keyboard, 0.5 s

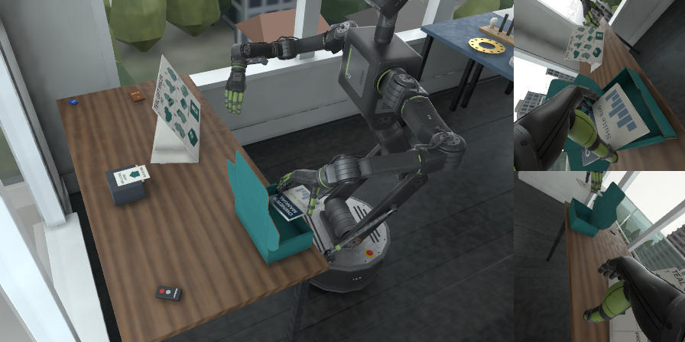R -40 974 1495, -3 99 -15, -11 -15 -98, 82, tips 15 -2 125, 21 95 125, 4 95 125, -12 96 121, -27 96 106. L 153 929 920, -33 93 -14, 58 9 -81, 96, tips 13 18 121, 21 -98 125, 5 -98 125, -12 -92 122, -28 -93 108. Base. Camera 1134, 2 66 75, 100 -3 0

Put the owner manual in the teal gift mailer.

R> x1 L> a46 f54 w52 k3 e10 j2 x10 thumb 1 -1 0
